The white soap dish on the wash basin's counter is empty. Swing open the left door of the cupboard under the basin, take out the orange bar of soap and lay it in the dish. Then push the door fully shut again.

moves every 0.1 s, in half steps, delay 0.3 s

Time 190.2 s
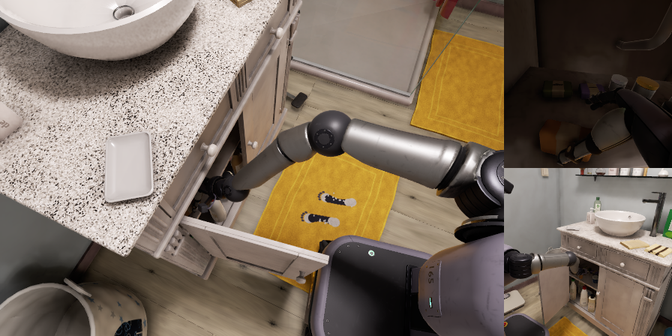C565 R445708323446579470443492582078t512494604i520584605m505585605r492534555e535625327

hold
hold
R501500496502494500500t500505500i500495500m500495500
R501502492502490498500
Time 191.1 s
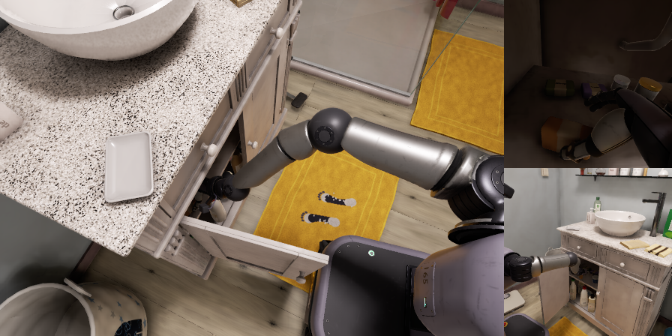C565 R445709322449580468439493579067t513499605i520579606m505579605r492534555e535625328

R504502487501482496500t500504500i500496500m500495500
R502504488501484496500t500504500i500496500m500495500
R503502490501486496500t500504500i500496500m500495500
R501502492501490496500t500504500i500496500m500495500
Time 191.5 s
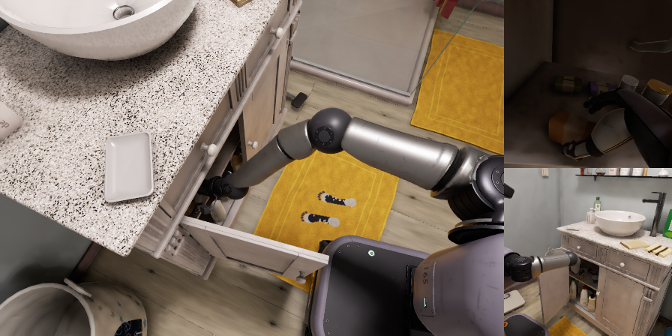C565 R446710320455581464431494573057t513504605i520574606m505573605r492534555e535625329

R501500496t500504500i500495500m500495500
Rt500504500i500495500m500495500
Rt500504500i500495500m500495500
Rt500504500i500495500m500495500
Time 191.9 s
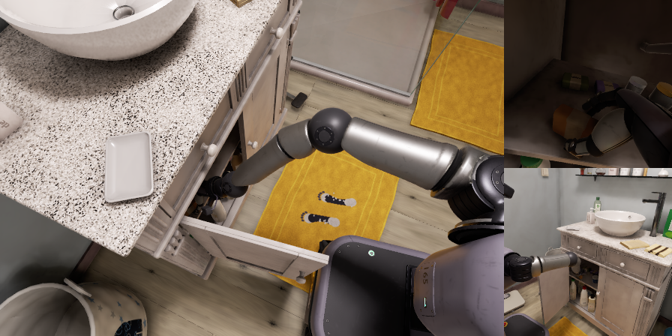C565 R446711318459583461426496567046t513509605i520569606m505567605r492534555e535625328

Rt500504500i500494500m500495500
Rt500504500i500494500m500495500
Rt500505500i500494500m500495500
Rt500505500i500494500m501495500
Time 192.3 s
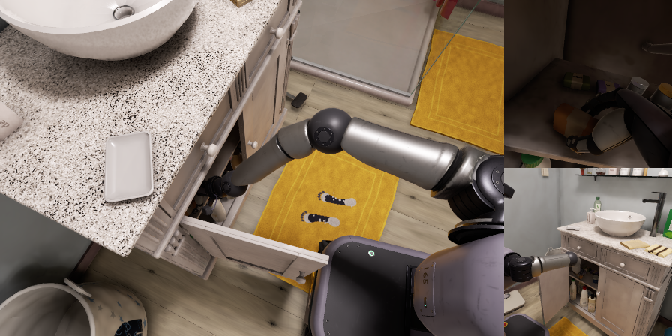C565 R446711318460583461426496567035t513513605i520562606m505560605r492534555e535625328

Rt500505500i500494500m501495500
Rt500505500i500494500m500495500
Rt500502500i500498500m500499500
R500496500502498502500t500508498i499497498m500497498
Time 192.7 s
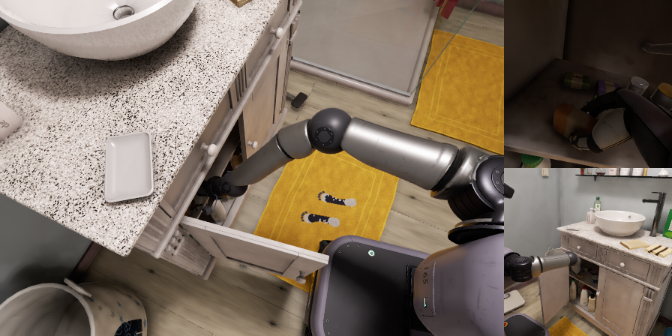C565 R446711318460583461426496567025t513518605i520556606m505555605r492534555e535625328

R500494502505496505500t501514496i499495497m500495497r500500498
R503492504510492511500t501516496i499493498m499493497
R503492508515488518500i499493498r500500497
R506492511520484525500i499492498
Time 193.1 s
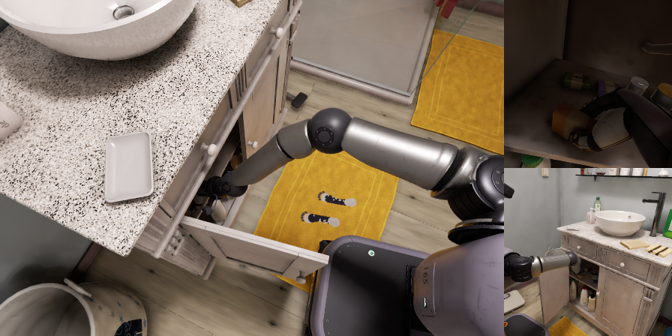C565 R446711318460583461425495566021t512520605i520553605m506553605r492534555e535625329

R506496515523480531500t502515496r500500498
R507496517523478533500r500500498
R507498519521478535500
R507498521521478535500r500500498
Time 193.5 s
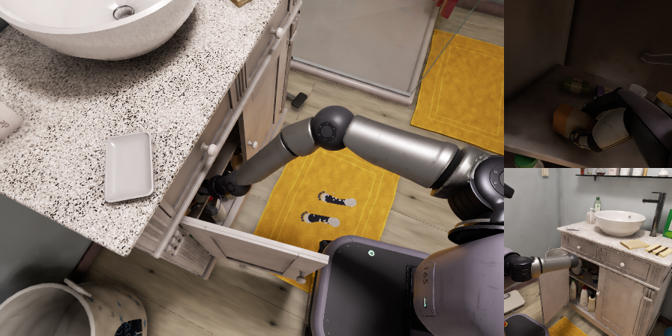C565 R446710319456582464423485561020t512520604i520553605m505553605r492534552e538628332

R509500521522478537500
R509502521520478538500r500501498
R511504519520478538500
R509506517517480534500
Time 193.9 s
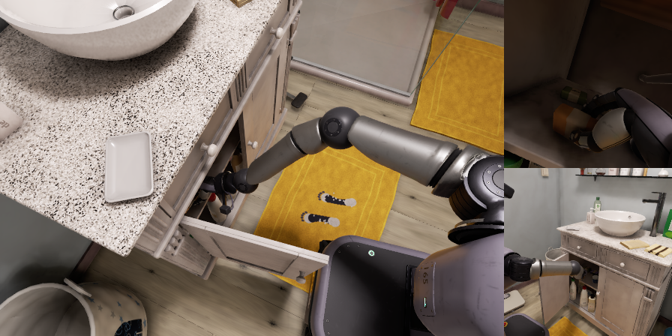C565 R447710323443576469421461547020t512521604i520553605m505553605r492534550e545638337

R508508513514482528500
R507508509509486523500r500501499
R505508507506490515500t501510497i499494498m500495498
R505504503t500503500i500498500m500498500r500499500
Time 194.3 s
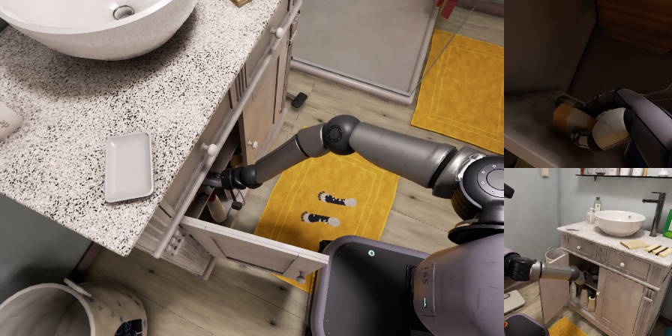C565 R448710327432567469426441533020t513521604i520553605m505553605r492535548e547644334

Rt499499500i500501500m500501500r500499501
R504498499t499497500i500502500m500502500
R504494501t499496500i500503500m500503500
R506488501t499496500i500505500m500505500
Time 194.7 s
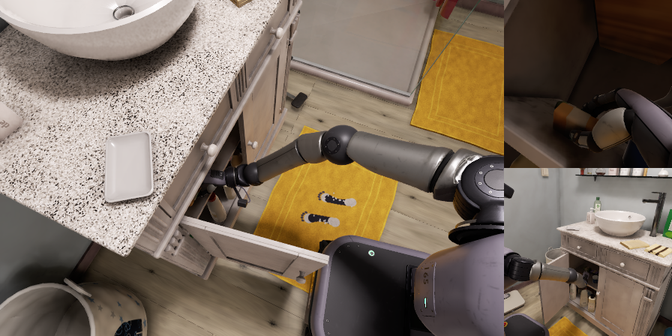C565 R449711328428562468430434527021t513520605i521554606m505554606r492535548e546647332

R508484499t500494500i500508500m500509500r500499503
R514488496t500496500r500499505e514488526
R519490493i499504500r500499505
R523492493m500501500r500500504
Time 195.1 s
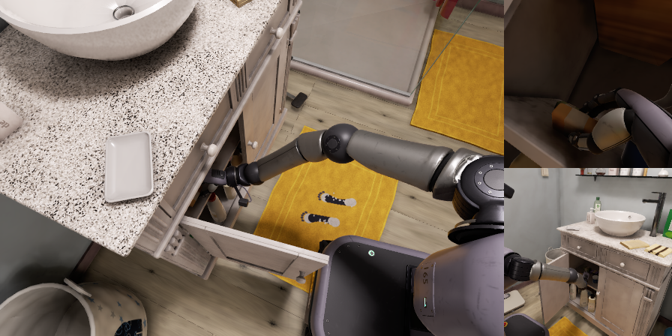C565 R449710328429562468430434527028t512516605i521558606m505557606r492535548e547646333

R523492493t500496500i500504500m500504500
R517494491501502494500t500488500i500512500m500512500
R511494492502504486500t500481500i500520500m500520500r500500501
R507494491504506473500t500485500
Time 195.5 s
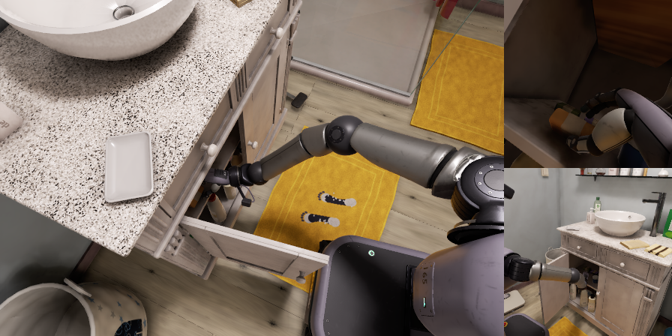C565 R452709328429562468430434527039t512512605i520564606m505564605r492533554e549644337

R503492490505506465500t500493499i500508499
R502492488506508459500
R504492485506508457500
R504492483506508455500
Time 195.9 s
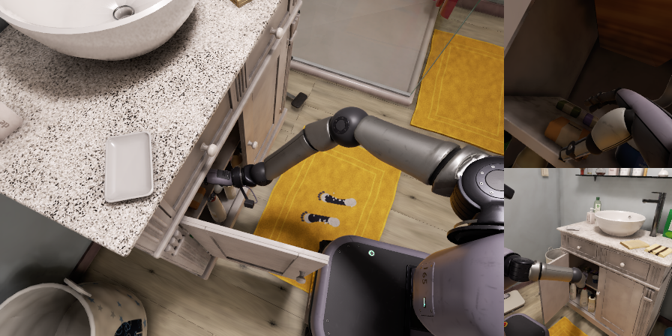C565 R454708327432567470427438528075t512495605i520583606m505582606r492534555e551641341

R506492483505508453500
R504494483507508452500
R504494487507510452500
R503494492508510454500
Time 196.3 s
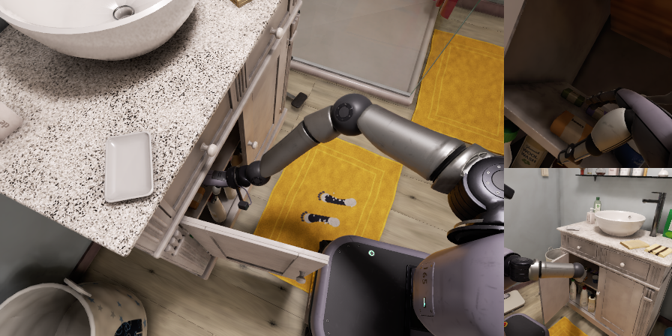C565 R455708325451584475414459531078t512494604i520584606m505585606r492534555e548629343

R503492493506510459500
R501492496505510467500
R500490498504508475500
hold
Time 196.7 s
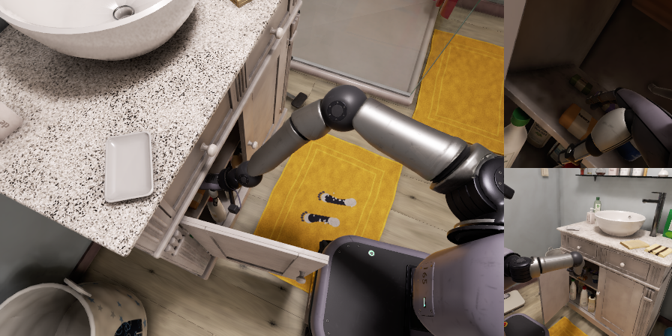C565 R456708322471593479408478533078t512494604i520584606m505585606r492534555e540619337

hold
hold
hold
hold
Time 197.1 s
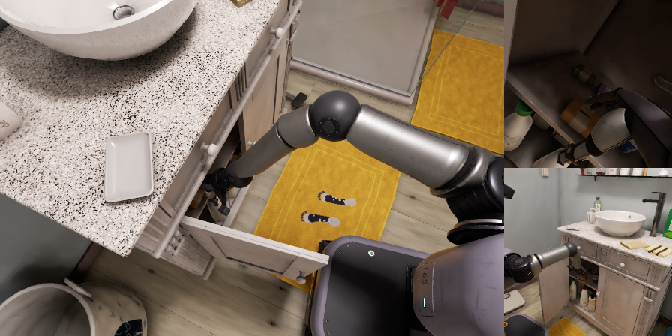C565 R457707322485597482407492537078t512494604i520584606m505585606r492534555e533610326

R483502507502502500500t500502501
R466506515t500507501i500498500m500498500r500500499
R457512520500504500500t500503500m500497500r500501500
R460518520t500504501m500498500
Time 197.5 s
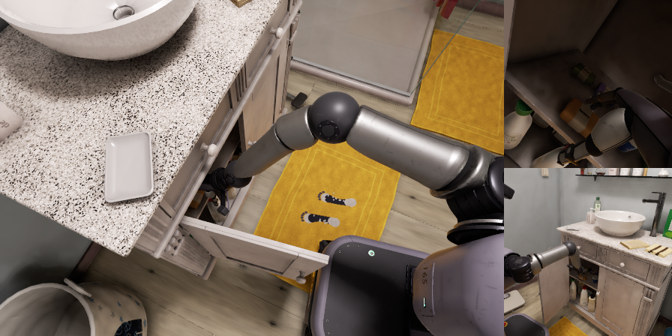C565 R457707322486597483407493537078t512494604i520584606m505585606r492534555e533609325

R472524514t500499500i500498500m500498500r500500501
R483528507t500503500m500498500r500499500
R490530503t500499499i500498500m500497500
R494528501t500501500m500498500
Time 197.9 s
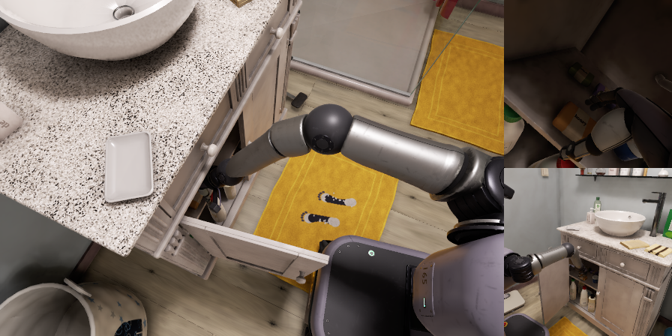C565 R451709325486598483408493539071t512498605i520582606m505582605r492534555e531614321

R498520500t500508501i500495501m500495500r500500498
Rt500501500i500499500m500499500r500501500
Rt500507500i500497500m500496500r500501499
Rt500496499i500502499m500499499r500500501
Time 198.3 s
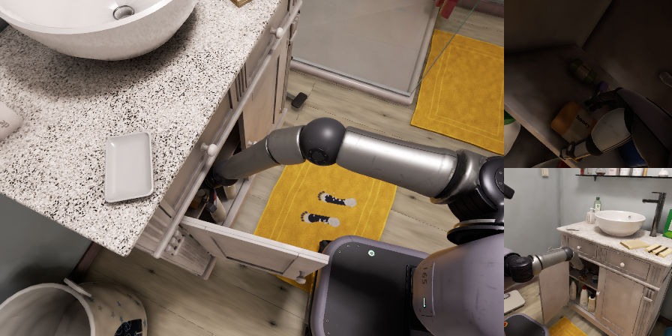C565 R449714326486597483408493539068t512499605i520580606m505580605r492533555e530621319

Rt500503500i500499500m500495500r500500499
Rt500500499i500497500m500495500r500500501
Ri500496500m500495500r500500501
Rt500501499m500495500
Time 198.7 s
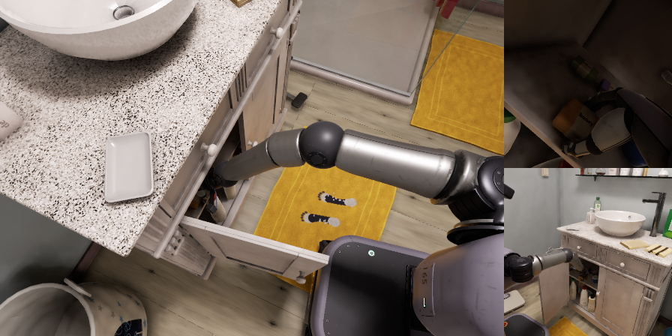C565 R449715326486597483408493539061t512503605i520578606m505576605r492534555e530623319

Rt500504500i500497500m500495500
Rt500505500i500496500m500495500
Rt500505500i500496500m500495500
Rt500504500i500496500m500495500
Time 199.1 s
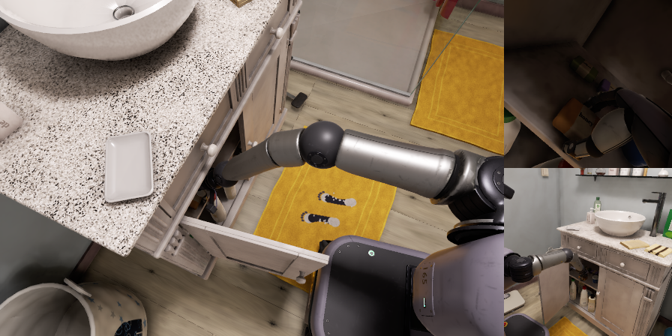C565 R449715326486597483408493539054t513505604i520574606m505569605r492534555e530623319

Rt500499500i500496500m501500500
Ri500496500m500501500
Ri500495500
Ri500495500
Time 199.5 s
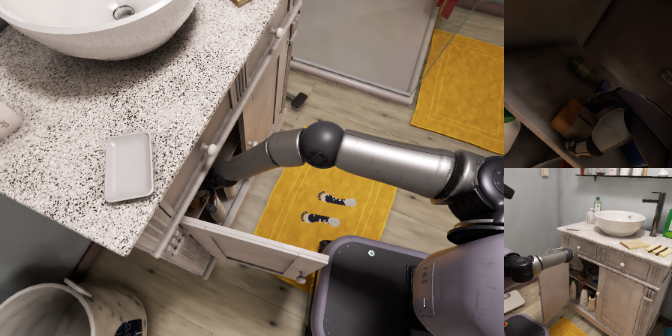C565 R449715326486597483408493539046t513508605i520568606m505566606r492534555e530623319

Rt500501500i500499500m500499500
Rt500509500i500497499m500496499r500500499
Rt501516499i499494499m500493498r500500497
Rt501519498i499492499m500492498
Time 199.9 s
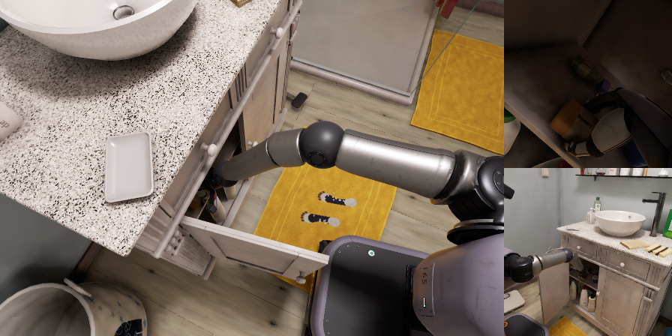C565 R449715326486597483408493539046t513507604i520565606m505567606r492534555e530623319

Ri499491499
Rt501518497i499490498m500491498r500500498
Rr500500498
Rr500500498
hold
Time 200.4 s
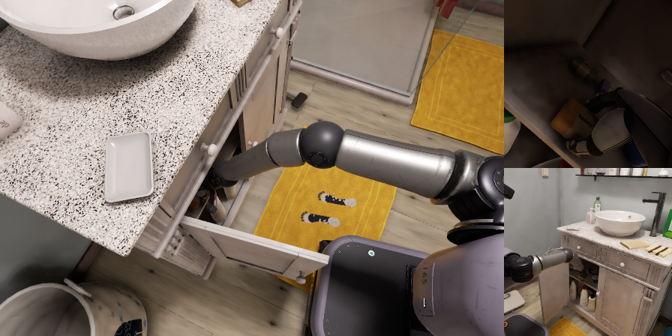C565 R449715326486597483408493539042t513510605i520564605m505565605r492534552e530623319

Rr500500498
R506490497
R513476494
R532468487r500501498
R557468477500498500500
R586472465e531432558
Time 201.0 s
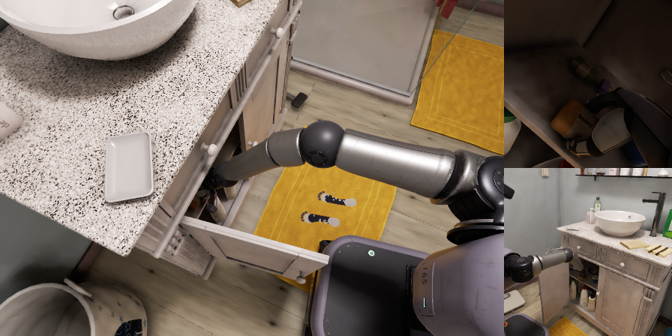C565 R449715326486597483408493539042t513509604i520564605m505565605r492534549e530623319

R610474454500496502500
R625472443500496502500r500501499
R632466438500494502500
R629450439500492500500
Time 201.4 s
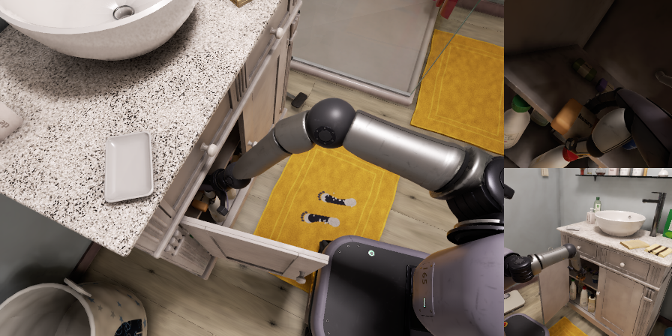C565 R461710322485597483408493538042t513509604i520564605m505565605r492535547e534611328

R619428444500490500500
R596404454500486500500
R571382461500484500500
R544366471500482498500
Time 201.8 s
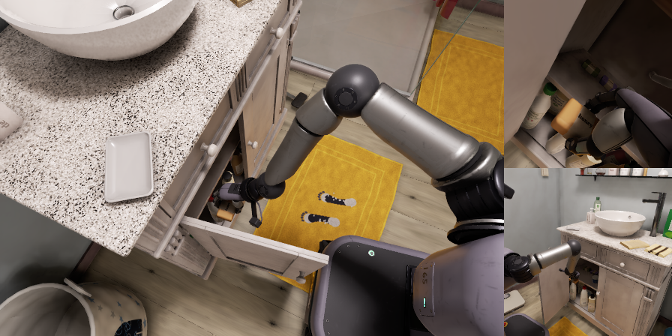C565 R478705313485597483407491536042t513509604i520564605m505565605r492536547e540603335

R521356481500480498500
R508350487500480498500
R500348488500480498500
R498348488500480498500
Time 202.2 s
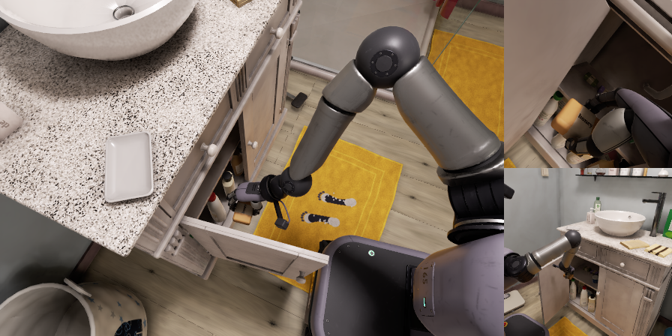C565 R489686307486597482404491527042t513509604i520564605m505565605r492536547e549587337

R496348488500480498500
R497348490500480498500
R497346490500480500500
R499366490500482500500
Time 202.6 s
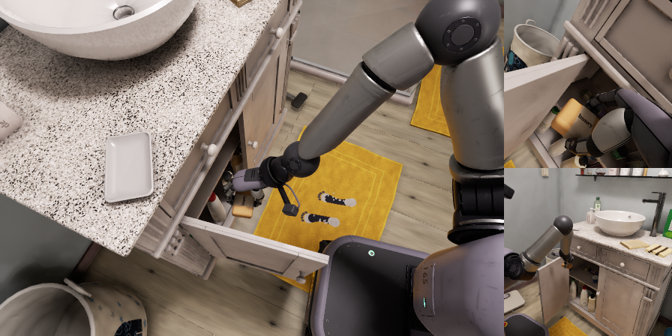C565 R490662305489597480402492516042t513509604i520564605m505565605r492536547e561567330

R499398492500486500500
R499432494500490498500
R497450494
R497458494500494500500
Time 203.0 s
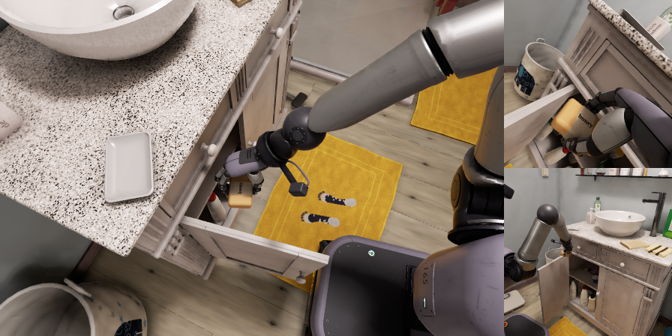C565 R489639304491597479400492505042t513509604i520564605m505565605r492536547e574554318

R499458494500494500500
R501460492500492498500e521502519
R501456494e526516555
R497444494500492500500e531532586
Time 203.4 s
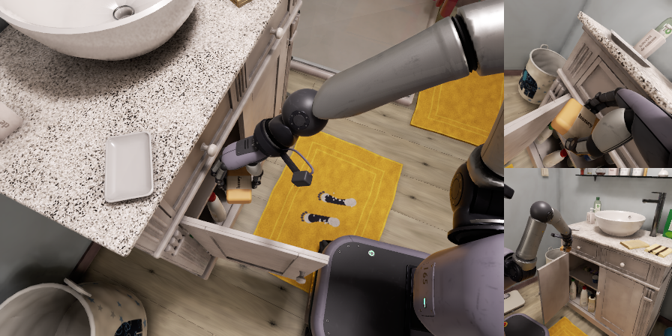C565 R489629303492597478400492501042t513509604i520564605m505565605r492536547e579550313

R496428499500492502500e529536587
R494416499502492502500e524532569
R492400499502490502500e514528553
R484380498502486500500e501522534
